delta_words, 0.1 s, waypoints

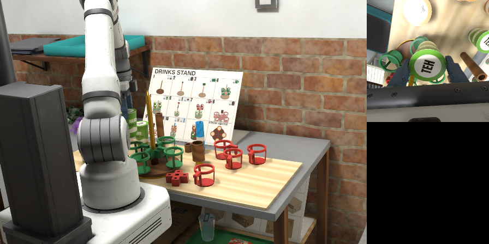R -237 511 1647, 3 100 -1, 10 0 100, 63. Camera 714, -3 32 95, 100 8 0

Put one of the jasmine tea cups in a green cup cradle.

R right 10 down 16 near 22 cw 1 close 2
